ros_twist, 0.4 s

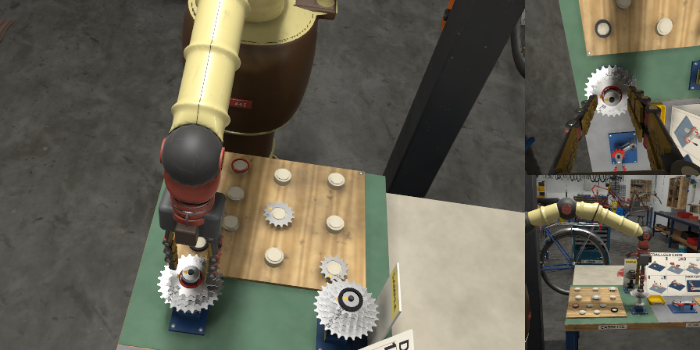R 821 -29 167, 0 0 -100, 7 100 0, 52. Base. Camera 1315 48 1023, -64 2 -77, -8 99 10

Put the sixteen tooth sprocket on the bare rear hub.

twist: {linear: {x: -0.179, y: 0.116, z: 0.012}, angular: {x: 0.00, y: 0.00, z: -0.34}}
gripper: {position: 0.081}
cmd_vel: {linear: {x: 0.000, y: 0.000}, angular: {z: 0.000}}
